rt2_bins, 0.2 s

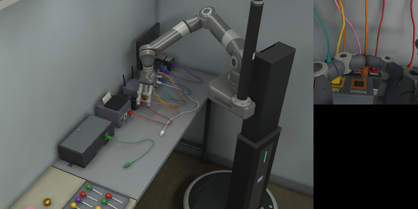R 541 210 110, -6 -2 -100, -44 90 1, 0, tips 0 -12 158, 30 96 176, 0 9 160, -30 106 172. Base. Camera -971 1521 1523, 60 -54 -60, -66 -75 1

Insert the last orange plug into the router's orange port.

0 133 125 123 124 135 120 255 128 127 128 128 133 125 128 130 129 128 131 127 128 128 128
